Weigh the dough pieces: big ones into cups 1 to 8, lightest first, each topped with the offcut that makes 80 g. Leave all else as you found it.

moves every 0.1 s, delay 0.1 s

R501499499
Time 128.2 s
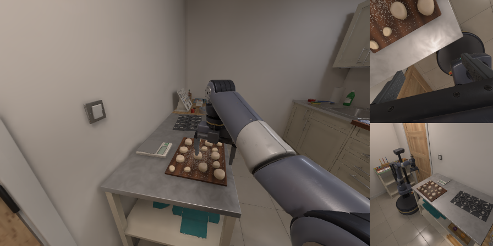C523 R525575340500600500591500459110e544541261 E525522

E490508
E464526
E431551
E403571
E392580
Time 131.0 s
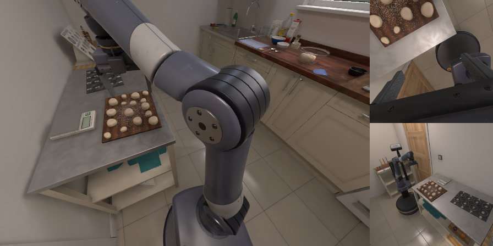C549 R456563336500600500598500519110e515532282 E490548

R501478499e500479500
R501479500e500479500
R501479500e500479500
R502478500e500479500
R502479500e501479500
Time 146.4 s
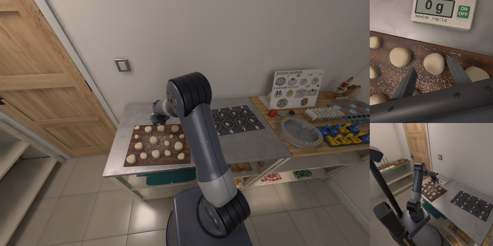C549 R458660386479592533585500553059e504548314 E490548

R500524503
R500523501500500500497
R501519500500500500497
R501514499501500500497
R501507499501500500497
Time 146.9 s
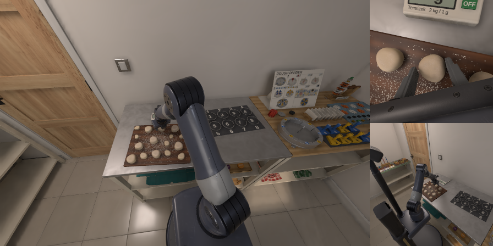C549 R457671387479592533585500553053e500555320 E490548

R501501499500500500497
R501499499500500500497
hold
R501499499500500500497
R501499499500500500497
R501499499500500500497
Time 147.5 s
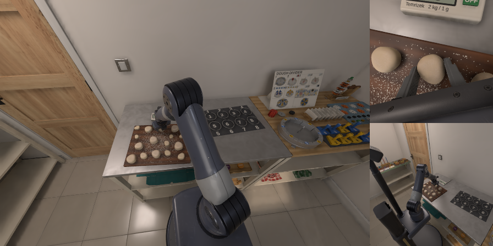C549 R458673387479592533585500553048e500555320 E490548

R501499499500500500497
R501499499500500500497
R501499500500500500497
R501499500500500501497
R501499499500500501497
R501499499500500500497
hold
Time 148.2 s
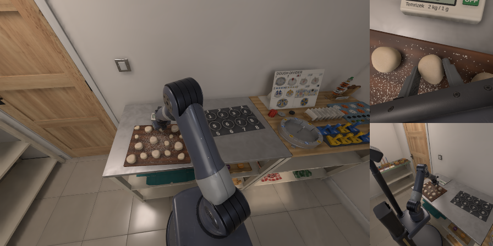C549 R458673387479592533585500553044e500555320 E490548

hold
R501488501
R501477505
R500470516500498500500
R500471528500495500500
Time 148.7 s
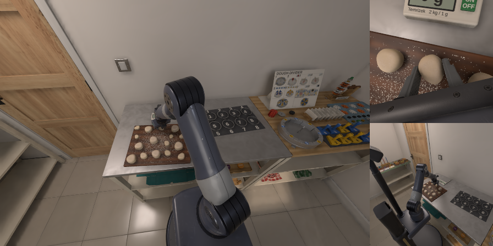C549 R458668388479592533585500553043e501553319 E490548

R500478538500490500500
R500487542500486500500
R500495543500484500500
R499497543500483501500
R499499543500483501500
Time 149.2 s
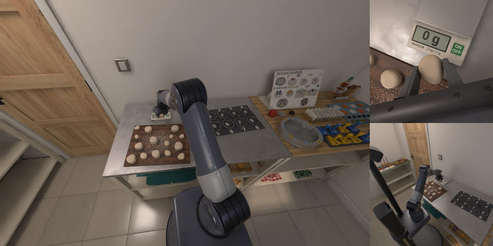C549 R457659409473592528572500569043e504560328 E490548

R499500543501484500500
R500502541501488500500
R500504538501492500500
R500508530501496500500
R500510519
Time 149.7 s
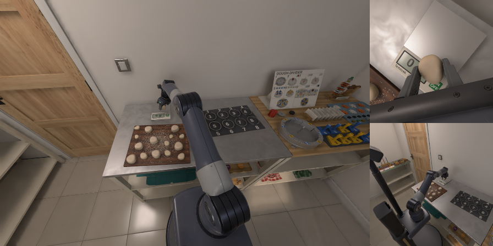C549 R456661431467592520552501585043e505584343 E490548

R501505510501500501500
hold
hold
hold
R500507499
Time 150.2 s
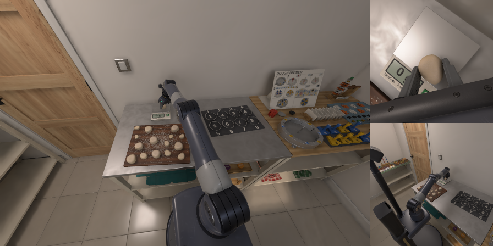C549 R455664437466592520551500586043e504594347 E490548

R501514500
R501512500
R501504499500500500517
R501500499
R501499499
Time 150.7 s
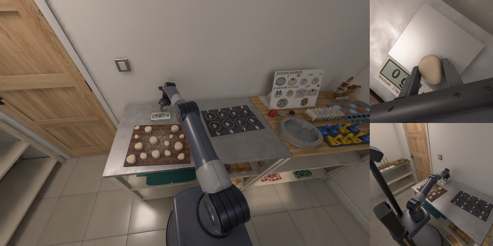C549 R455668437466592520551500586046e504597348 E490548

hold
hold
hold
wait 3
R501499499500500500497
R501500499
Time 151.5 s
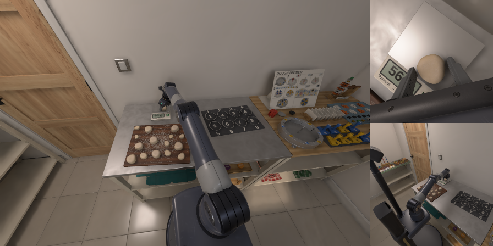C549 R455669437466592520551500586060e504597348 E490548

R501500499501500500497
hold
R501498499500500500497
hold
R501500499500500500497
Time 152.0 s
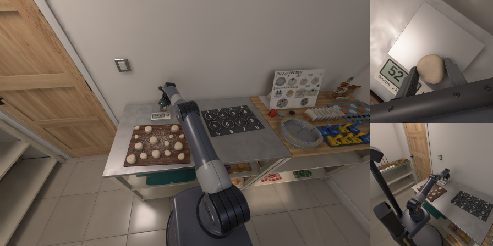C549 R455669437466592520551500586051e504596347 E490548

hold
R501499499500500500497
R501499499500500500497
R501499499500500500497
R501499499500500500497
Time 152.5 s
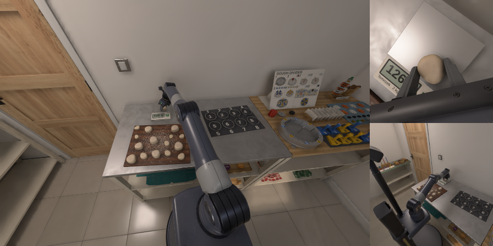C549 R455669437466592520551500586047e504596347 E490548

R501499499500500500497
R501499499500500500497
R501499499500500500497
R501499499500500500497
hold
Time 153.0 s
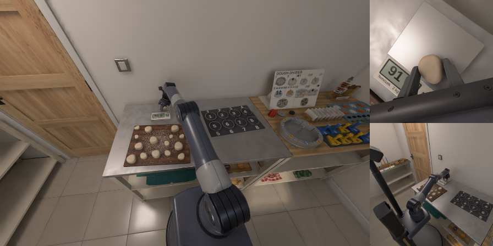C549 R456669437467592520551500586044e504596348 E490548

hold
R501489496
R501479491
R500476478500502501500
R501481466500505501500
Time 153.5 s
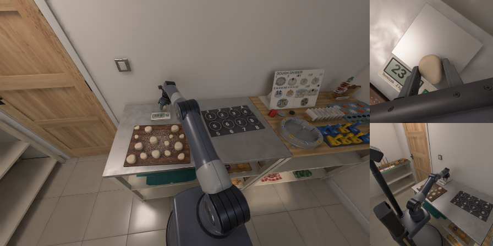C549 R456665435467592520551500586043e504592346 E490548

R502487460500509500500
R502493458500514500500
R502497457500516500500
R503498458500516500500
R503500458499516500500
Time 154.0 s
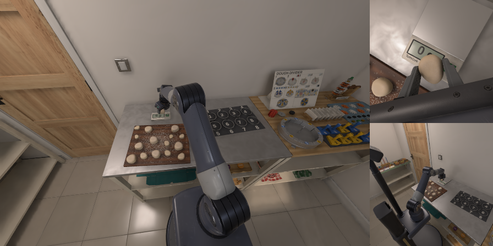C549 R456659415470592527567500574043e504564331 E490548

R502501459499516500500
R502503460500513499500
R502505461500509499500
R502509469499505500500
R501512479
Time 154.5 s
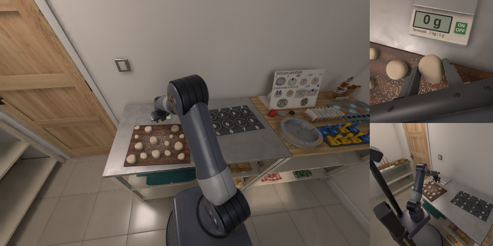C549 R457660393479592533584500555043e503552318 E490548

R501508489
hold
hold
hold
R501510499
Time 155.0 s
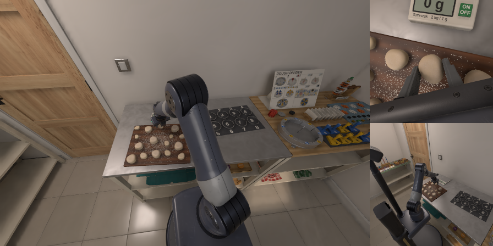C549 R457664388479592533585500553043e502551316 E490548

R501520499
R501521500
R501515500
R501509499
R501503499501500500514
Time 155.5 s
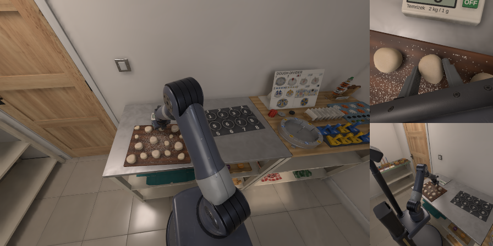C549 R457673388479592533585500553043e500555320 E490548

hold
hold
hold
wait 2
R500487499
R498474499500500500504
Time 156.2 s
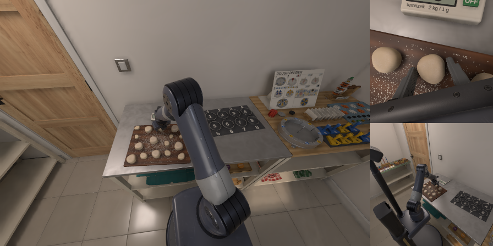C549 R457673388479592533585500553057e500555320 E490548

R488466498500498500500
R475467496500495500500
R465478495500493500500
R460491495500493500500
R466501496500495500500
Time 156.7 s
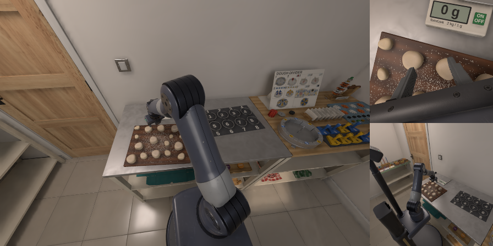C549 R447658386477592532581500559061e499551314 E490548

R476504497500497501500
R488502498500498501500
R497500499
hold
hold
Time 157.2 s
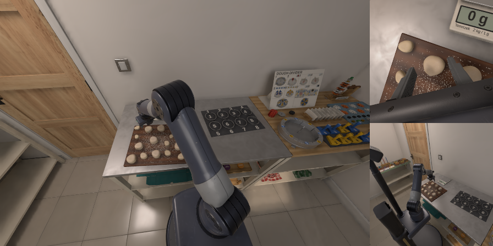C549 R436660385475592530578500563061e493555315 E490548

R500509500
R500518500500500500497
R500523500
R501523499
R501519499500500500497
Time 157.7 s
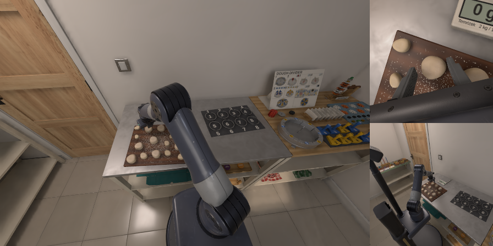C549 R435668385475592530578500563058e491558317 E490548

R501514499
R501507500500500501497
hold
R501498499500500500497
R501498499
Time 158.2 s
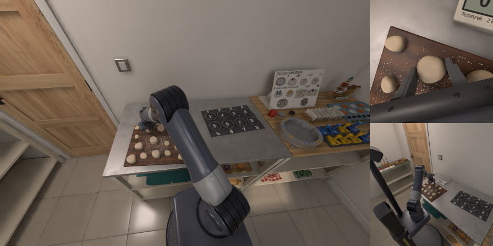C549 R435673385475592530578500563051e490561320 E490548

R501498500500500500497
hold
R501499499500500500497
R501499499501500500497
R501499499501500500497
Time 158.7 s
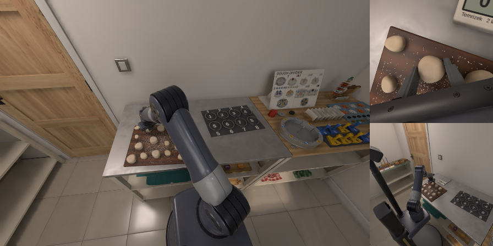C549 R435673385475592530578500563047e489561320 E490548

R501499499500500500497
R501499499500500500497
hold
hold
R502487501
R504475505
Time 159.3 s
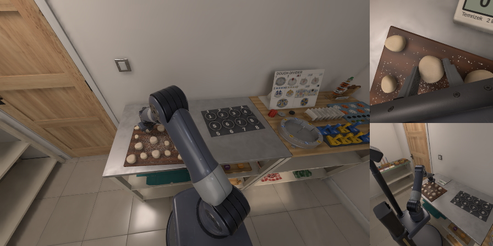C549 R435673385476592530578500563044e489561319 E490548

R509469517500498501500
R514471530500496500500
R518479540500493500500
R519488543500490500500
R519495545500488500500
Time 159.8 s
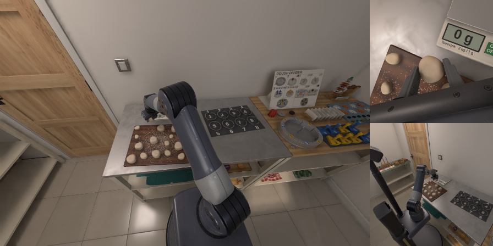C549 R441660400473592528572500569044e496559322 E490548

R519498546500487500500
R520500546500488500500
R520500545500489500500
R518502542500491501500
R517504539501493501500
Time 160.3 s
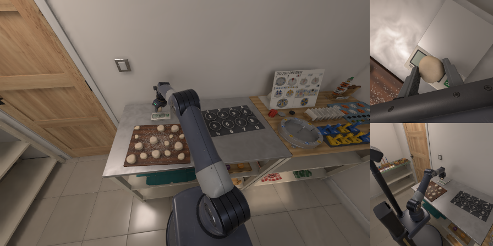C549 R451659425468592521555500584044e502575338 E490548

R513508530
R509510520
R504506509
R502501503
hold
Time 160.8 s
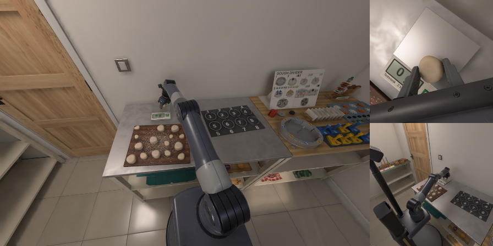C549 R455664437466592520551500586044e504595347 E490548

hold
R501504499
R500509499
R500510499
R501507499
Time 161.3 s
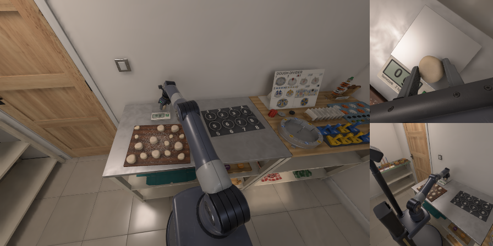C549 R455667437466592520551500586044e504595347 E490548

R501505499
R501502499500500500515
hold
hold
R501499499
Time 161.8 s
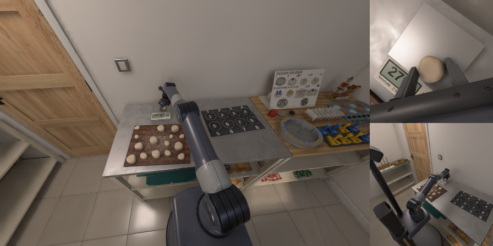C549 R455669437466592520551500586057e504597348 E490548

hold
hold
hold
hold
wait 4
R501499499500500500497
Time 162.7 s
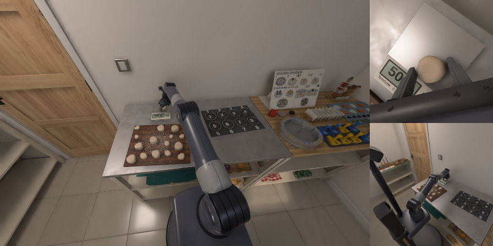C549 R455669437466592520551500586059e504597348 E490548

hold
R501500499500500500497
hold
R501499499500500500497
hold
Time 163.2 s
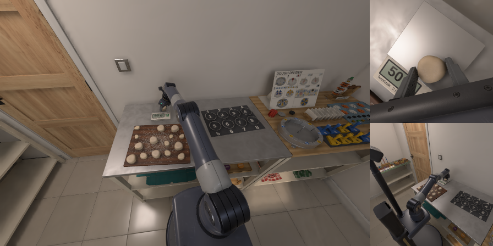C549 R455669437466592520551500586052e504597348 E490548

R501499499500500500497
hold
R501499499500500500497
hold
R501498499500500500497
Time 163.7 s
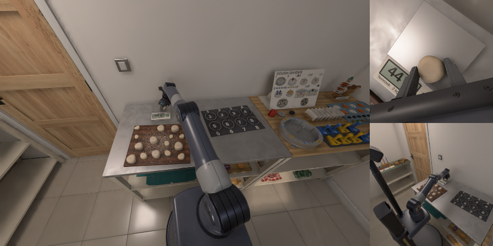C549 R455669437466592520551500586048e504597348 E490548

R501498499500500500497
R500499499500500500497
R500499499500500500497
R501499499500500500497
R501499500501500500497
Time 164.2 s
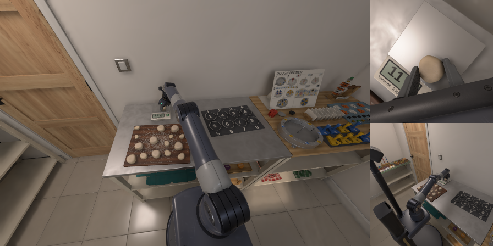C549 R455669437467592520551500586045e504597348 E490548

hold
R501498499
hold
hold
hold
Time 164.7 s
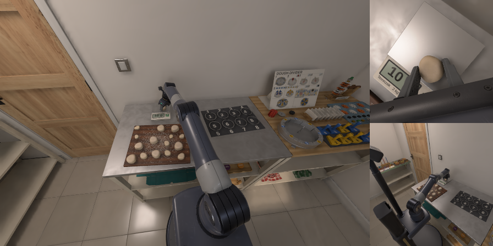C549 R455669437467592520551500586043e504597347 E490548

R500489496
R498479491
R492476478500501501500
R486481464500503500500
R483487456500507500500
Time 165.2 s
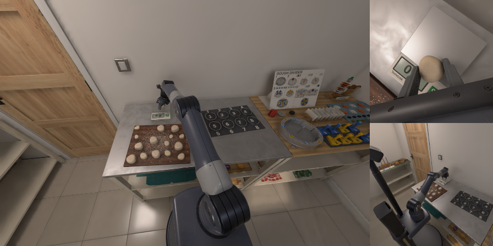C549 R453661430466592521552500585043e504587344 E490548

R483493456500511500500
R483497456499512500500
R483499455499512500500
R484500454500513500500
R484500454500512500500
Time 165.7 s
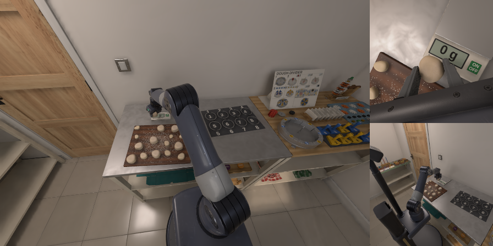C549 R442659404472592528571500571043e497562325 E490548

R484502458500509500500
R486505463500506500500
R490509471
R493510480499501500500
R497507490
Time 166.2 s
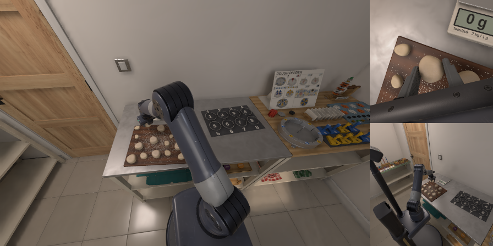C549 R436662387475592531577500563043e493557317 E490548

hold
hold
hold
hold
R501509500
R501519500
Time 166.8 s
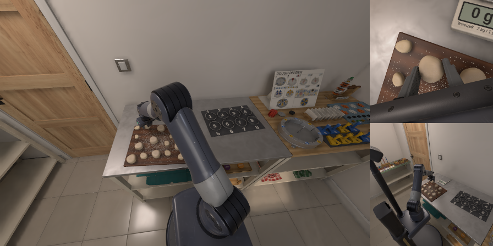C549 R435664386475592530577500563043e492557317 E490548

R501520499
R501516499
R501509499
R501503499501500501515
hold
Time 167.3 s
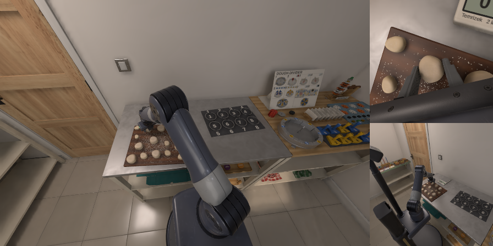C549 R435673386475592530578500563044e489562320 E490548

R501499499500500500500
R501499500
hold
hold
hold
R502488499
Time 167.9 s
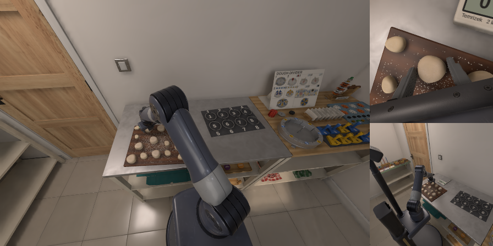C549 R435673386475592530578500563058e489562320 E490548

R503477497
R507469490
R511467481500499500500
R517475471
R522487464500498500500
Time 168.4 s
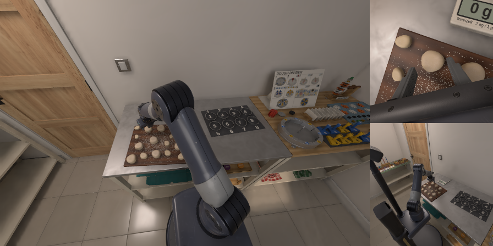C549 R438660380475592530577500564058e496550311 E490548

R522496463
R520500467500499500500
R516503473
R512504481499499500500
R506503490
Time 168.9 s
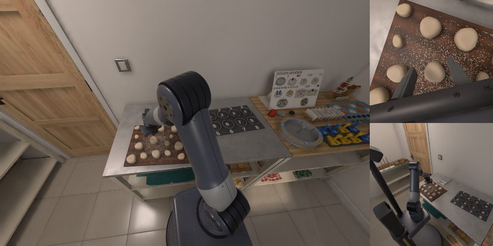C549 R448659364474592530576500565058e501543303 E490548

R503500497500500500500
R501499499
hold
R501501500
R501509500
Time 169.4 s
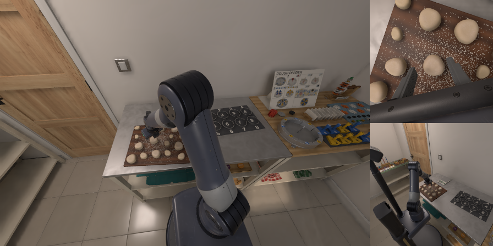C549 R449659361474592530575500566058e502542302 E490548

R500518499500500500497
R500523499
R501523500500500500497
R501520500
R501514499500500500497
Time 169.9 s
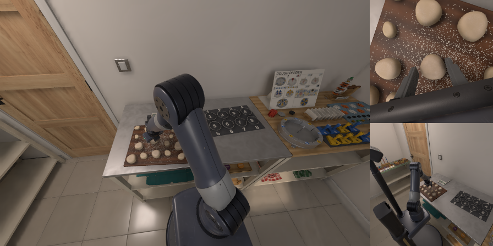C549 R449669362474592529575500566052e498547307 E490548

R501507499
R501502499500500501497
R501499500
R501499500500500500497
R501499500500500500497
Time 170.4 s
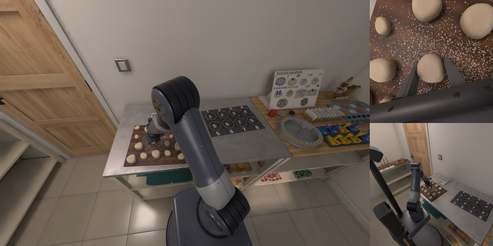C549 R449673361474592529575500566047e496549309 E490548

R501499499500500500497
R501499499500500500497
R501499500500500500497
R501499500500500500497
hold
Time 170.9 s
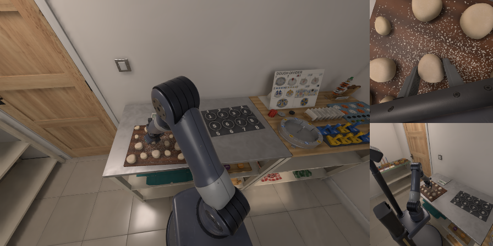C549 R449673361474592529575500566044e496549309 E490548

hold
R501487501
R502476505
R503471517500499500500
R504472531500498500500
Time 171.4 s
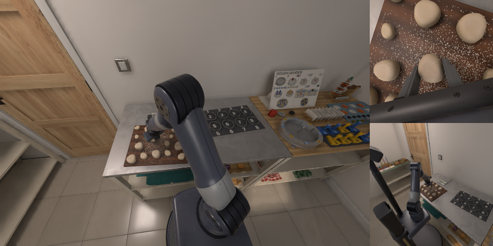C549 R449667363474592529575500566043e498546307 E490548

R505478541500496500500
R506487546500494500500
R506495548500493500500
R506498548501493500500
R505499549501493501500
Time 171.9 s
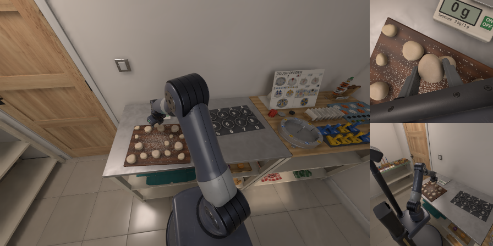C549 R451659387472592526568500573043e502550315 E490548

R505499548500492501500
R506499548500492500500
R506499548501493500500
R506499548501493500500
R506499547501493500500
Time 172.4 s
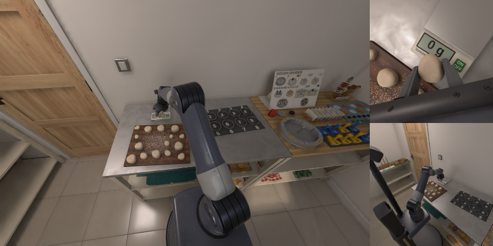C549 R453659414468592522557500582043e504564331 E490548

R505501545501495500500
R504504541501497501500
R504508531
R503510520
R502506510
